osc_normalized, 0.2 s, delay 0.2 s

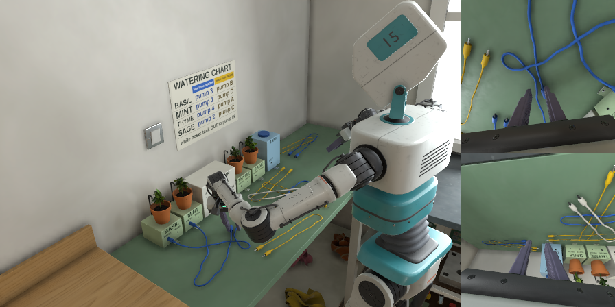R 476 -230 175, 67 0 -74, 0 100 0, 32. L 483 361 29, 8 -28 -96, 73 67 -13, 31. Base. Camera -502 1090 955, 72 -54 -44, -62 -78 -6

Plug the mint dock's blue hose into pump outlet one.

[0.000, 0.000, 0.000, 0.000, 0.000, 0.000, 0.50, 0.000, 0.000, 0.125, 0.000, 0.000, 0.000, 0.52, 0.000, 0.000, 0.000]
